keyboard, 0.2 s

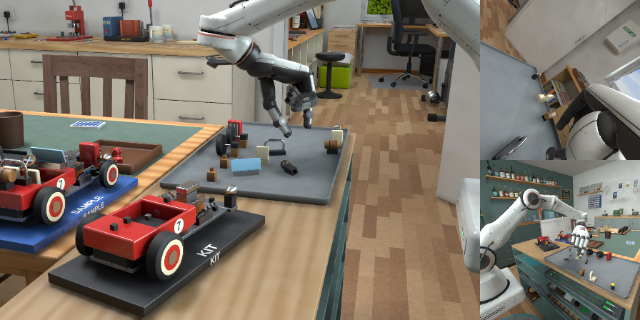R 139 298 1240, 32 94 -14, 85 -22 49, 21, tips 21 37 177, 22 96 178, 9 62 106, -14 57 94, -30 55 84. Base. Camera 1137, 0 30 95, 100 -1 0

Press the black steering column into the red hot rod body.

> x1 B -3 51 0.0
